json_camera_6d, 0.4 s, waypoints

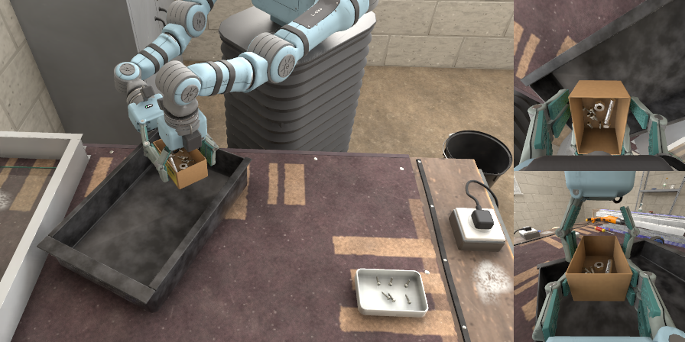R -184 -40 984, 54 78 -31, -82 41 -40, 71. L -151 -11 948, -6 61 79, -82 42 -39, 94. Camera 1625, 0 -68 -73
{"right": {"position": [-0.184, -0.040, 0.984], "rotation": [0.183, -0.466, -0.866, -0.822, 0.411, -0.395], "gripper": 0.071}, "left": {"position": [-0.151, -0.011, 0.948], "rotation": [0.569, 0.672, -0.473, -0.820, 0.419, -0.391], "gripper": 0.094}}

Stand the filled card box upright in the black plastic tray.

{"right": {"position": [-0.184, -0.041, 0.984], "rotation": [0.183, -0.466, -0.865, -0.822, 0.411, -0.395], "gripper": 0.066}, "left": {"position": [-0.151, -0.011, 0.948], "rotation": [0.568, 0.673, -0.474, -0.821, 0.418, -0.390], "gripper": 0.067}}
